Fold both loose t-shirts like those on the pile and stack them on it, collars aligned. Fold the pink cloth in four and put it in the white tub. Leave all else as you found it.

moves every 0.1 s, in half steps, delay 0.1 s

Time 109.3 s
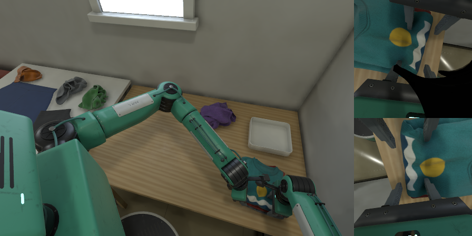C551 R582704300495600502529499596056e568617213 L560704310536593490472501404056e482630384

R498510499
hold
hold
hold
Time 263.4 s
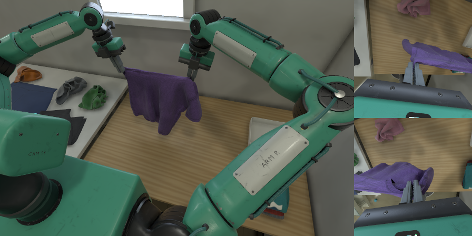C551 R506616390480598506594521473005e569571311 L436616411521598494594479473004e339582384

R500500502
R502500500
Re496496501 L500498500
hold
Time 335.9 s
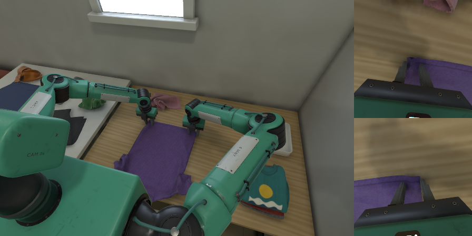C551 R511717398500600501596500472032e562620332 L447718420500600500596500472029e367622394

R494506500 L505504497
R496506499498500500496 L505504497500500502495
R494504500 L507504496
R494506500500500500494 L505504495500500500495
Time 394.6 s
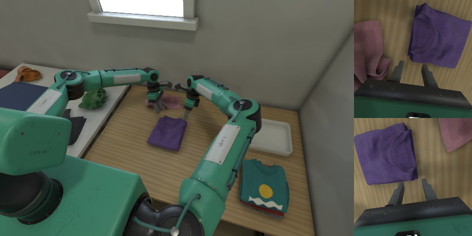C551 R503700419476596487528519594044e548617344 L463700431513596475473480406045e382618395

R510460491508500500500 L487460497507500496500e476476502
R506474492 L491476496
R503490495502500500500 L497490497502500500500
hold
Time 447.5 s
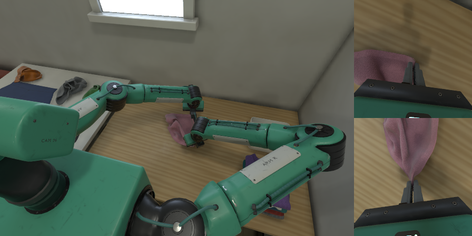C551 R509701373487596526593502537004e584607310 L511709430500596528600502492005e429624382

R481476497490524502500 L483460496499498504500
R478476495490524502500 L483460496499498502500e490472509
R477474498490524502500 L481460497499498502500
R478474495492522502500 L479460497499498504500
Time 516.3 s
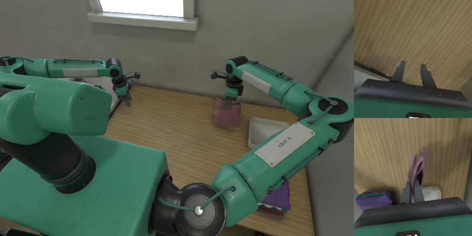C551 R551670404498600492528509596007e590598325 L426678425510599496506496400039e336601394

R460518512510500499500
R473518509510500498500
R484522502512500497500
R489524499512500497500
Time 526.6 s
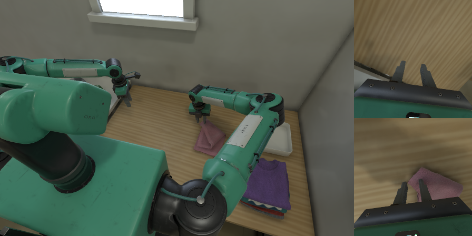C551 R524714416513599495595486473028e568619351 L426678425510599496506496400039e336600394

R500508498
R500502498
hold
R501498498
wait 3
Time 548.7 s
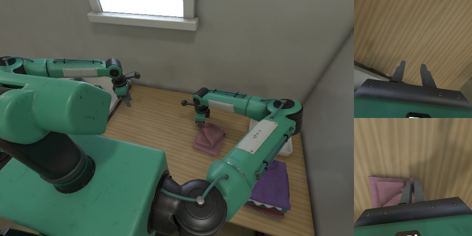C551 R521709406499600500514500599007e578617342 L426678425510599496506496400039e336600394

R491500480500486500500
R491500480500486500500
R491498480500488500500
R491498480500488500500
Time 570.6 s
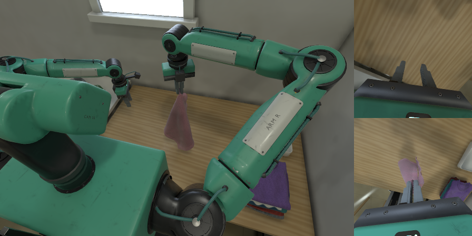C551 R495627387500600500599500514004e572569335 L426678425510599496506496400039e336600394

R472486488500536500500
R472484488500534500500
R470484489500534500500
R468486487500536500500
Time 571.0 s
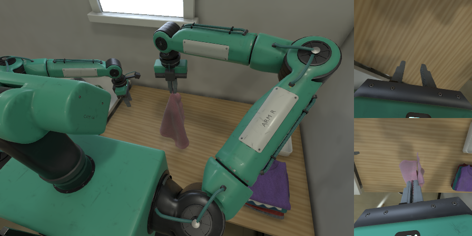C551 R489624385500600500599500488004e568564337 L426678425510599496506496400039e336600394

R468488487502536500500
R468488487502536500500e472474505
R468488487500534502500e472474503
R466488488500534502500
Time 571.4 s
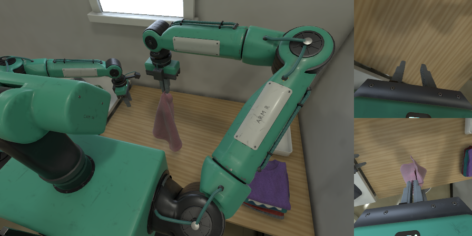C551 R482621383501600500593499462004e562559338 L426678425510599496506496400039e336600394

R466490486500534500500
R466492488500536500500
R466492488500536500500
R464492487500536500500
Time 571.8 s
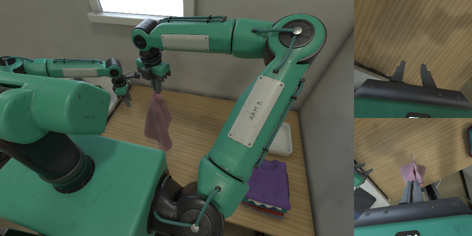C551 R474619381500600500580500440004e556554339 L425678425510599496506496400039e336600394

R463494485500534500500
R462496487500534502500
R462496487500534502500e461476502
R466496486500532500500e461476502
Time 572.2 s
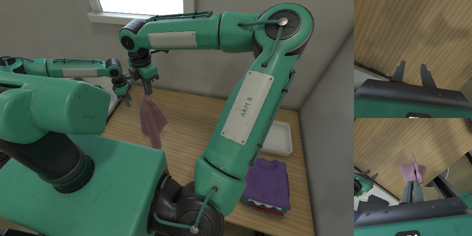C551 R466618379500600500561500421004e548549340 L425678425510599496506496400039e336600394

R479496491502520500500
hold
R503500497500502502500
hold
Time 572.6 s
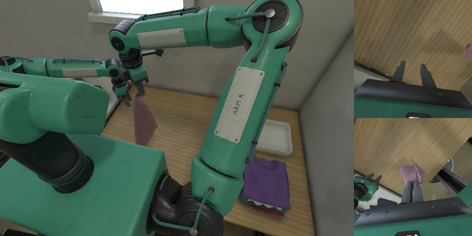C551 R460618378501600501549500413004e543545339 L425678425510599496506496400039e336600394

R501498498
hold
hold
hold
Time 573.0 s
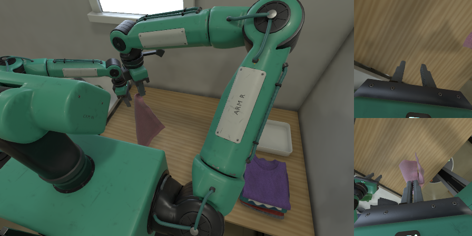C551 R460618378500600500548500412004e543546339 L425678425510599496506496400039e336600394

hold
hold
hold
hold
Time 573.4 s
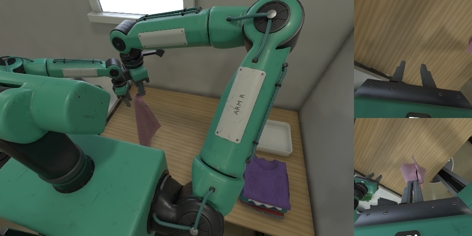C551 R460618378500600500548500412004e543546339 L425678425510599496506496400039e336600394

hold
hold
hold
hold
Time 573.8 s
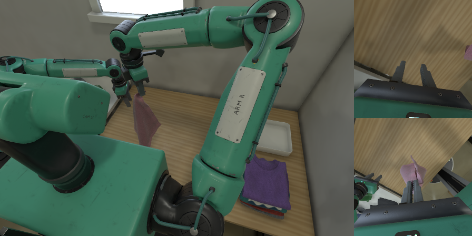C551 R460618378500600500548500413004e543546339 L425678425510599496506496400039e336600394

hold
hold
hold
hold
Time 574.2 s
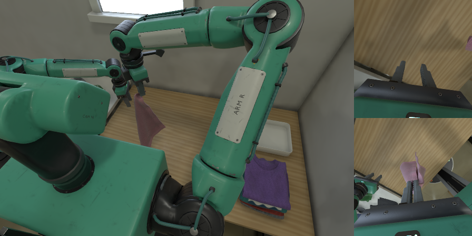C551 R460618378500600500548500413004e543546339 L425678425510599496506496400039e336600394

hold
hold
hold
hold
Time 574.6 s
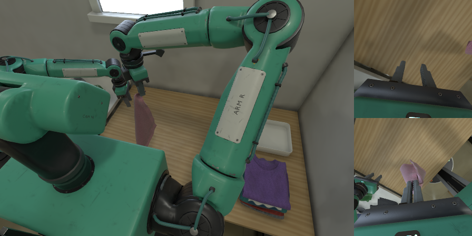C551 R460618378500600500548500413004e543546339 L425678425510599496506496400039e336600394

hold
hold
hold
hold
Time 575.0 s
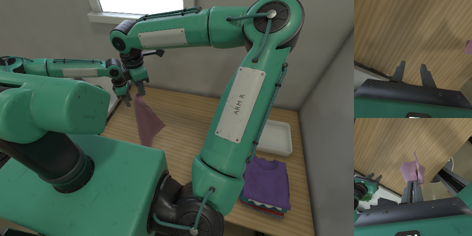C551 R460618378500600500548500413004e543546339 L425678425510599496506496400039e336600394

hold
hold
hold
hold
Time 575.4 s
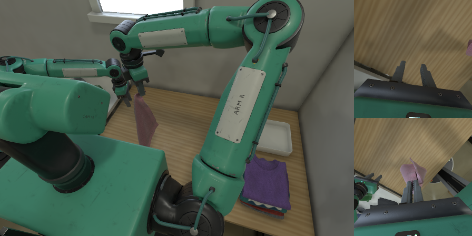C551 R460618378500600500548500413004e543546339 L425678425510599496506496400039e336600394

hold
hold
hold
hold
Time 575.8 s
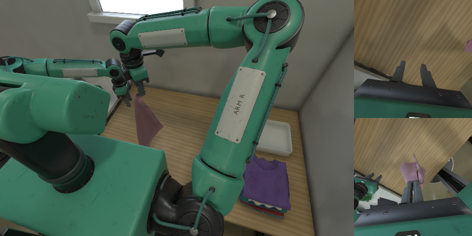C551 R460618378500600500548500413004e543546339 L425678425510599496506496400039e336600394

hold
hold
hold
hold
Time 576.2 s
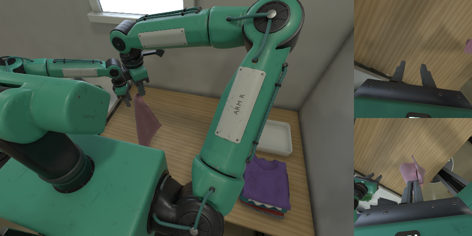C551 R460618378500600500548500413004e543546339 L425678425510599496506496400039e336600394

hold
hold
hold
hold
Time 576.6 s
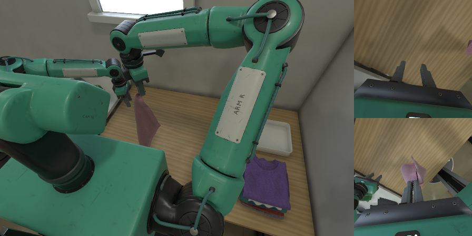C551 R460618378500600500548500413004e543546339 L425678425510599496506496400039e336600394

hold
hold
hold
hold
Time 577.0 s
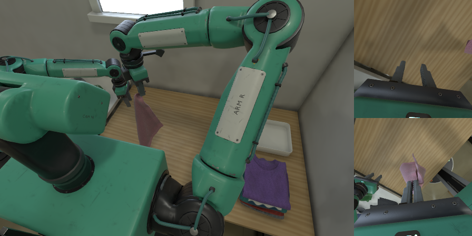C551 R460618378500600500548500413004e543546339 L425678425510599496506496400039e336600394

hold
hold
hold
hold
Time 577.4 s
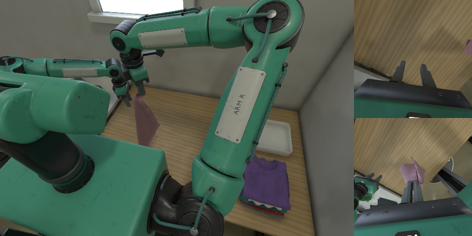C551 R460618378500600500548500413004e543546339 L425678425510599496506496400039e336600394

hold
hold
hold
hold
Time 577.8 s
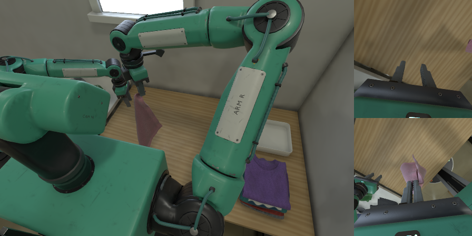C551 R460618378500600500548500413004e543546339 L425678425510599496506496400039e336600394

hold
hold
hold
hold
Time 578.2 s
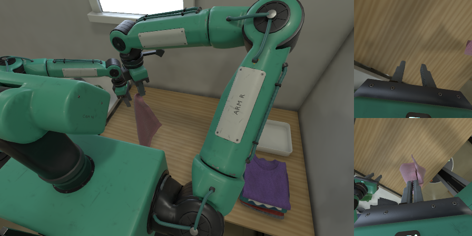C551 R460618378500600500548500413004e543546339 L425678425510599496506496400039e336600394

hold
hold
hold
hold
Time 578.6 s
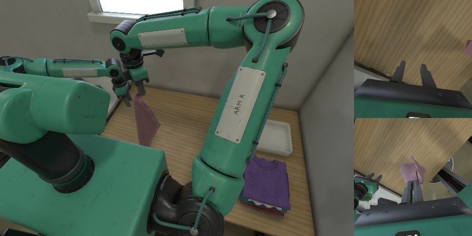C551 R460618378500600500548500413004e543546339 L425678425510599496506496400039e336600394

hold
hold
hold
hold
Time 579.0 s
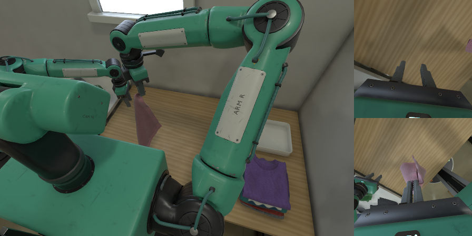C551 R460618378500600500548500413004e543546339 L425678425510599496506496400039e336600394

hold
hold
hold
hold
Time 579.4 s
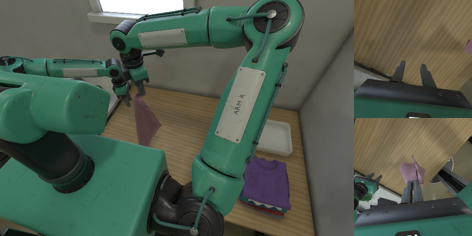C551 R460618378500600500548500413004e543546339 L425678425510599496506496400039e336600394

hold
hold
hold
hold
R505498497500488500500 L504498493499506494500
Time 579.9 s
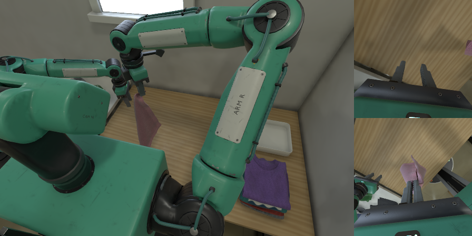C551 R460618378500600500548500413004e543546339 L425678425510599496506496400039e336600394

R507498496500476498500 L507498486498512490500
R509498496500470500500 L506498484497514488500
R509498494500470500500 L507498486495514487500
R509498494500470500500 L507498486495512487500
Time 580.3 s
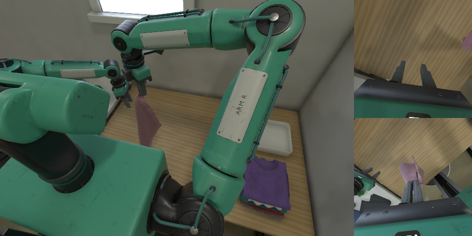C551 R462618378500600500563500422004e545548340 L426678423517598493498494400039e334602393

R507500496500470500500 L507500486497512486500
R507500496500468500500 L507500486497514486500
R507498494500468500500e509512504 L507498486495514487500
R507498494500470500500 L507500486495514489500
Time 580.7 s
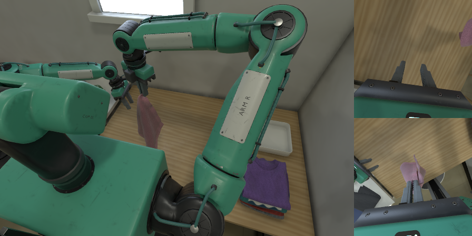C551 R463618377501600500579500439004e548551342 L427678421525596488487491401039e331605392

R507498496500470500500 L509500485497512488500
R507500496500468500500 L509500487497512486500
R507498496500470500500 L507500488495514487500
R507498496500470500500 L505500488495514487500
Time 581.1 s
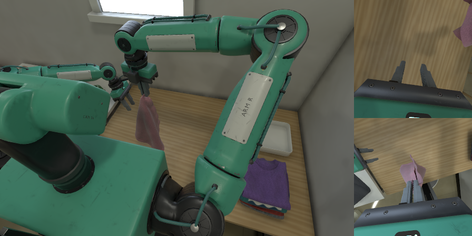C551 R464618377501600501591500459004e550554342 L429679418533593482476489403039e329608390

R507498494500470500500 L507500488497512486500
R507498494500470500500 L507502486497512488500
R507500496500470500500e505512505 L507500488497514488500
R505500497498468500500e505512505 L507500488497514486500e502510501
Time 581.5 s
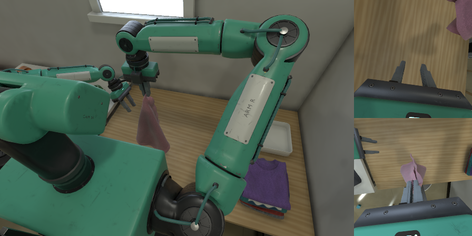C551 R465618376501600501598500480004e552557344 L430679416539589476466489407039e327611389

R505498497500470500500 L507502488495514487500
R505498497500470500500 L507502488495512487500
R505500495500468500500 L507500488497514486500
R505500495500468500500 L507502488497514488500
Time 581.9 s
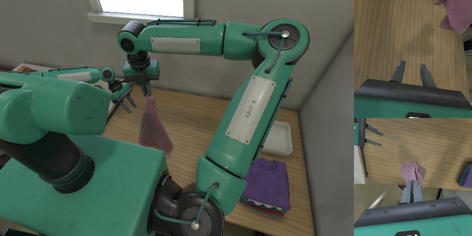C551 R466618376501600500600499503004e553559344 L431680414545584468456490411039e327614389

R505498495500470500500 L508502490497512488500
R505498497500470500500 L508502490495512487500
R503500497500470500500 L508500490495514487500
R503500497500470500500 L508502490497514486500
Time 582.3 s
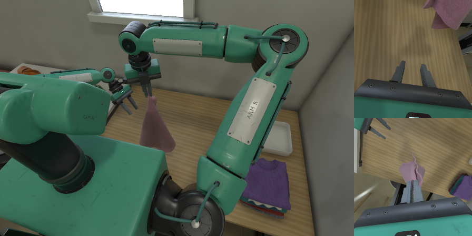C551 R467619376501600500597499525004e554562346 L432681412549578461446492416039e327617389

R503500497500470500500e503510505 L507502488497514488500
R503500495500470500500 L507502488495514489500
R503498495500468500500 L508500490497512486500
R503500497500468500500 L508504490497512486500
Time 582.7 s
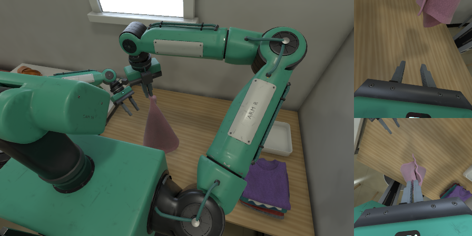C551 R467619376500600501588499547004e555564347 L434682410551572454437495423039e328621389

R503500497500470500500 L506502490497514488500
R503500497500470500500 L508502492495514487500
R503500497500472500500 L508502492495512489500
R501500498500482500500 L508504490498508492500e512506507
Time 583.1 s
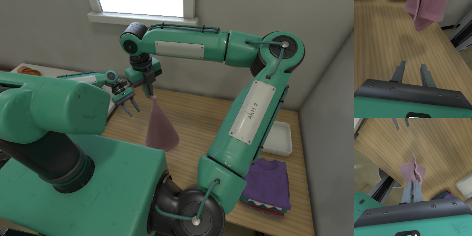C551 R468619376500600501576499565004e556567348 L435683409553565446429499429039e330625390

R501502496 L508502490
R501508496e500500500 L508502490
R501512498 L506504490
R501514498 L506506492
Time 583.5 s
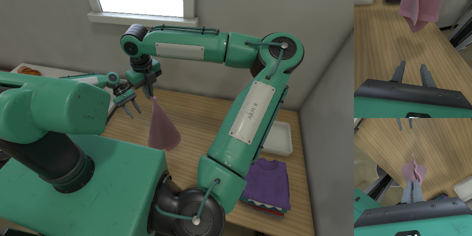C551 R468621376501600501572499569004e556568348 L437684407553564445428500431039e331625390

R501518498 L507508494
R501520498 L508506492
R501522496 L508506492
R501522496 L508506492
